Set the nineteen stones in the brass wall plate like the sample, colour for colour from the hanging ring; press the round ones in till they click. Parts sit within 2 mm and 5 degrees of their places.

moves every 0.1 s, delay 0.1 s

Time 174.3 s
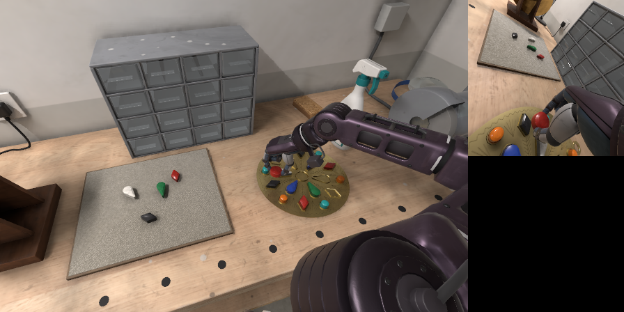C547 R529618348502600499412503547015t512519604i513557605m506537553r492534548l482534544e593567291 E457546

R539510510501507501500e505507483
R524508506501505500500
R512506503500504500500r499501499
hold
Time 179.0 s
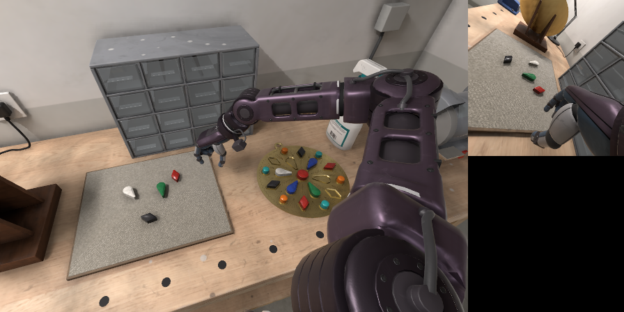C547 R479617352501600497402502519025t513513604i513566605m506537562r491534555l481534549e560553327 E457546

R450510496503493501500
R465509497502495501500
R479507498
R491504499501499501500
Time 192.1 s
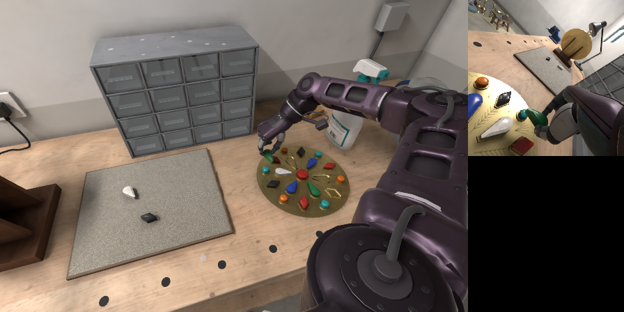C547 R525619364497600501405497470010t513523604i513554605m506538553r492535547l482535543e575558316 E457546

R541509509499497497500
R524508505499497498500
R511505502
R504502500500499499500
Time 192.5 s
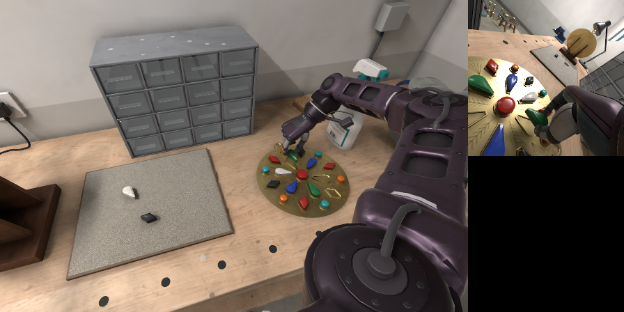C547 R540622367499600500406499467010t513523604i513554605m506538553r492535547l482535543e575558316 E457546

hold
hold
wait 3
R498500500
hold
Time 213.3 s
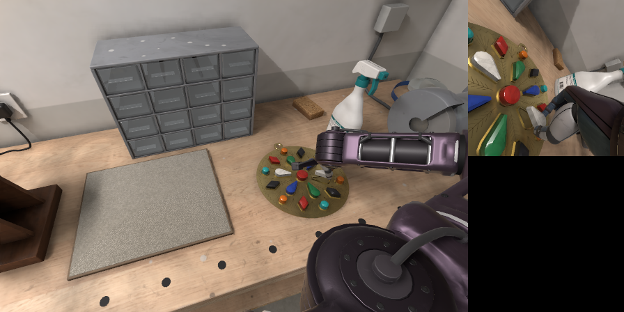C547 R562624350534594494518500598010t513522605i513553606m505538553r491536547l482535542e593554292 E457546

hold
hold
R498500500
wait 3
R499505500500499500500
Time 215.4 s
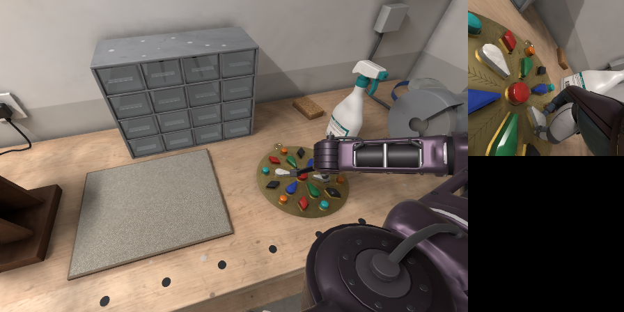C547 R562629351533594494516500599011t513522605i513553606m505538553r491536547l482535542e592555295 E457546

R499498499t500496500i500504500
R499493499t500493500i500509499m500500502r500500501l500500501
R499487499i500508499m500497504r500500503l500498504
R499485500t500498500i500505500m500499507r500499504l500499503
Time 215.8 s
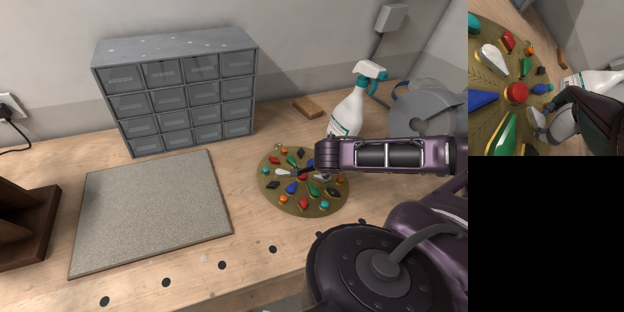C547 R562628350534594494516500599017t512518605i513557606m505538553r491536547l482535543e592554294 E457546

R500487499500499501500t500501500i500501500m500499506r501497504l501499505
R505489496499495505500m500501505r500498504e508489481
R513491491497489511500m500500503r500499504l501499503
R520495487495484516500m500500502l500499502
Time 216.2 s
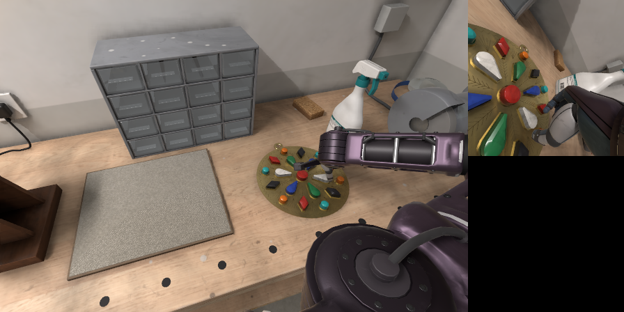C547 R563623350531595495514501599020t513516605i513562606m505536560r492534552l482533548e594552290 E457546

R523498485495482520500l500500501
R521502486495482519500r500500501l500500501
R518505490497485517500
R510508496499491510500
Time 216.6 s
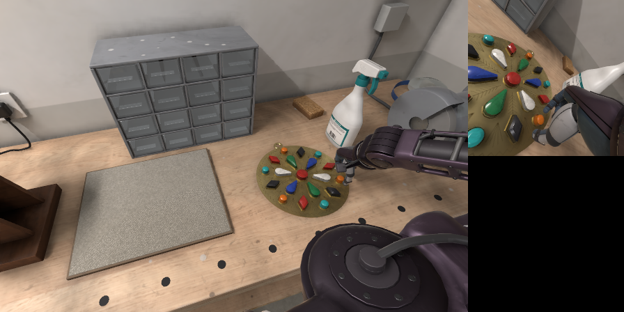C547 R570622345510599492490509599020t512517605i513562606m505536562r491534555l482533549e598543274 E457546

R504509499
R500510500
R499510500
R499510499
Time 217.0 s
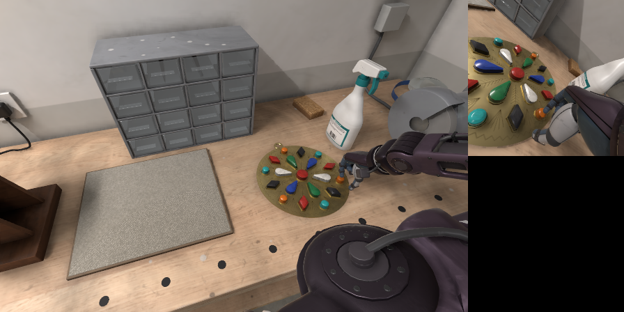C547 R573625344501600493481507598019t512517605i513561605m505536562r491534555l482533550e597540274 E457546

R500510499
hold
hold
R500509498
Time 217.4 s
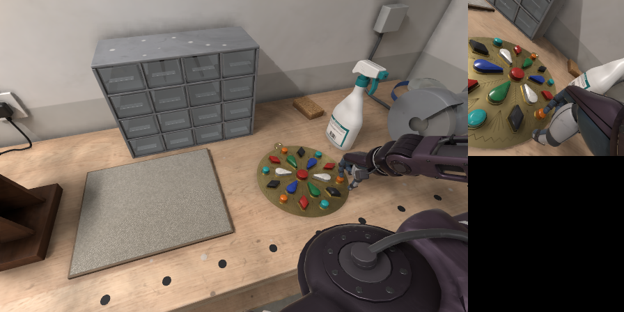C547 R573626345501600494481506598019t512517605i513560605m505536562r491534555l482533550e598541275 E457546

Ri500502501
hold
R500505498
R500497498i500503502
R497491506497499499500
R492488519498496499500e494493518
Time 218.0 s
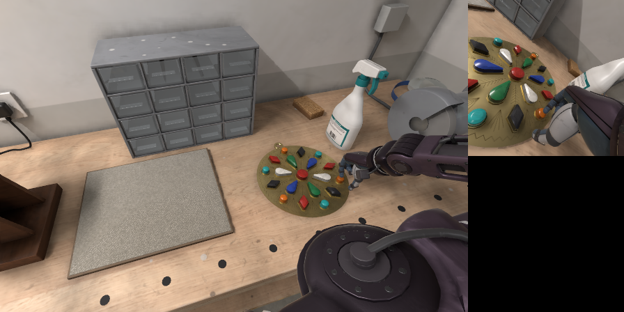C547 R573625344501600493481507598020t512517605i513562606m505536562r491534555l482533550e598540275 E457546

R485490533499493499500i500499499
R482495543500491500500i500498499
R482500546500491500500
R484504542500491500500
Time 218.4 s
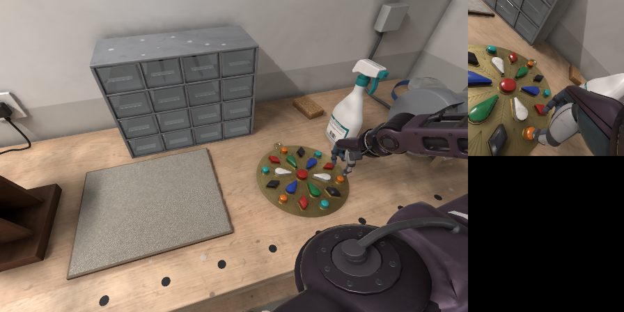C547 R569622355502600492473509596020t512517605i513562606m505536562r491534555l482533550e595539284 E457546

R488507529500494500500
R494509514501497500500
R497510503
R499509499
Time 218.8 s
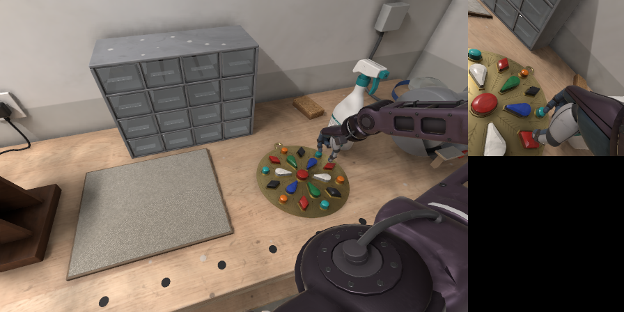C547 R565624367502600491465509593020t512517605i513562606m505536562r491534555l482533550e591545294 E457546

R499510498
R500511499499500499500
hold
hold
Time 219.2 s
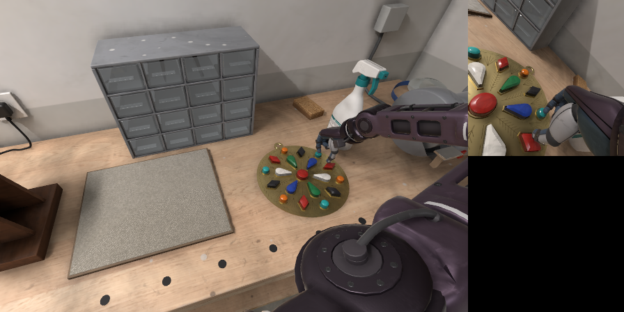C547 R565626369502600494465506593019t512517605i513561605m505536562r491534555l482533550e591546296 E457546

hold
R500501497i500502501
R498493498497499499500
R486489501498494499500i500502501
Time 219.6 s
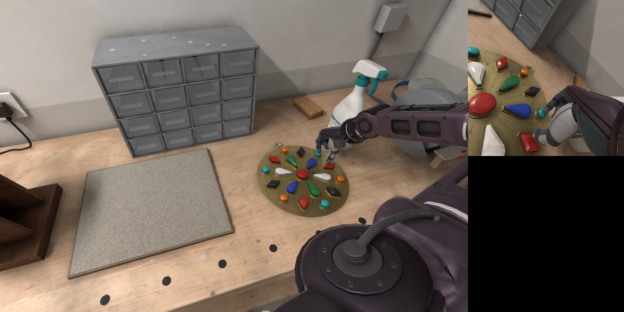C547 R565625368502600494465507593019t512517605i513561605m505536562r491534555l482533550e591546296 E457546

R471487504499489499500i499500500
R457491507500484499500i500499500
R452497509500481500500
R454503509500481500500
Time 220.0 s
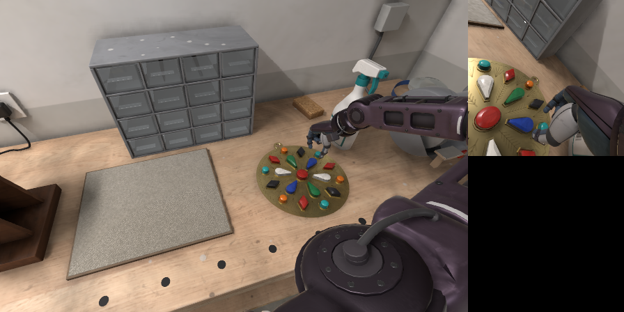C547 R556622369504600493453508588020t512517605i512563606m505536562r491534555l482533550e589546298 E457546

R461506507500484500500
R476508504500491500500
R490509501
R499510499
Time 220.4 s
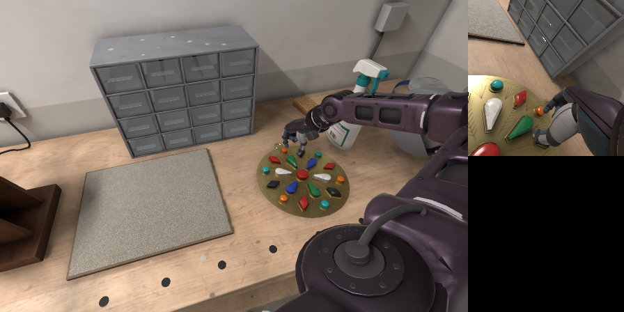C547 R541624372506600493435509576020t512517605i513562606m505536562r491534555l482533550e585551305 E457546

R500510499
R500510498
R501510499
Ri500501500
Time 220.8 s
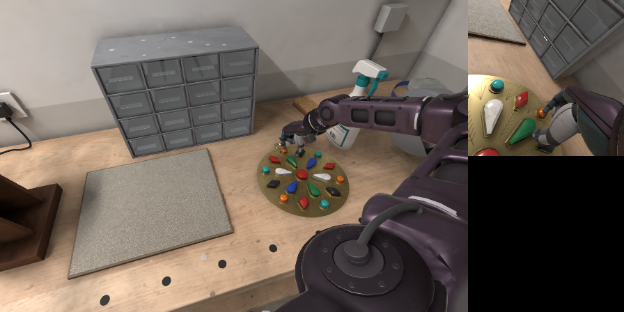C547 R541626373505600495435507576019t512517605i513561605m505536562r491534555l482533550e585552307 E457546

hold
hold
R501501498
R500493496498499498500
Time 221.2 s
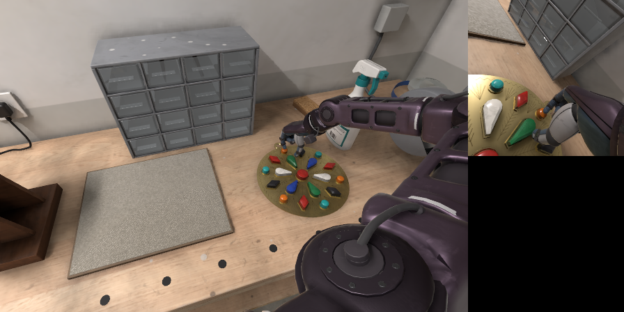C547 R541626373504600495435506576019t512517605i513561605m505536562r491534555l482533550e585552307 E457546

R492489488499494499500
R482487478500489499500
R473491467500484499500e505498493
R469497464499481500500e503501496
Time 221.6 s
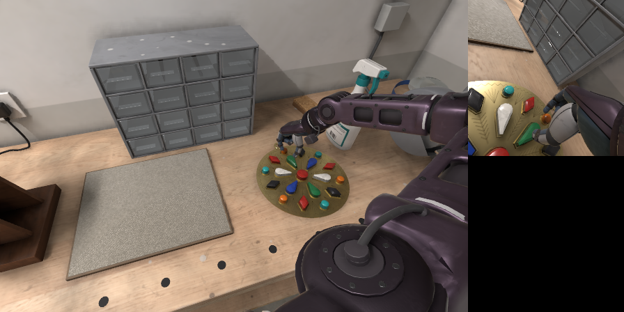C547 R537622367506600495428508569020t512517605i513562605m505536562r491534555l482533550e586550304 E457546

R470503465499481500500
R476507471499484500500i500499500
R485509482500490500500
R493510492
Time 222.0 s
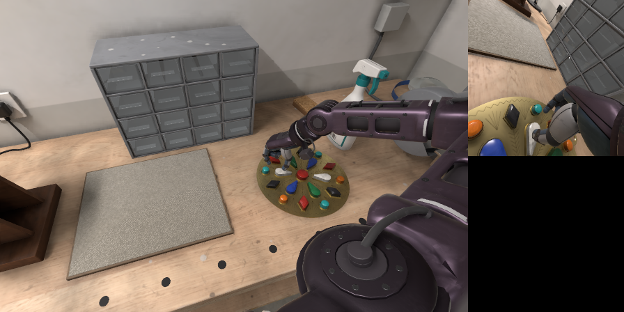C547 R527623355508600496414509550020t512517605i513562605m505536562r491534555l482533550e587550303 E457546

R498510498
R500510500
R500510500
R501509500i499502501
